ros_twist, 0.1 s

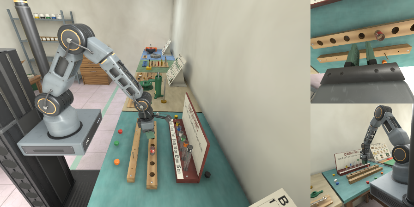R 497 -38 892, 18 0 -98, -1 -100 0, 20. Base. Camera 496 -596 1388, 3 87 -50, 100 -2 2

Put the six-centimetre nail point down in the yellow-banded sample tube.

twist: {linear: {x: -0.171, y: -0.165, z: -0.025}, angular: {x: 0.00, y: 0.00, z: 0.00}}
gripper: {position: 0.020}
cmd_vel: {linear: {x: 0.000, y: 0.000}, angular: {z: 0.00}}
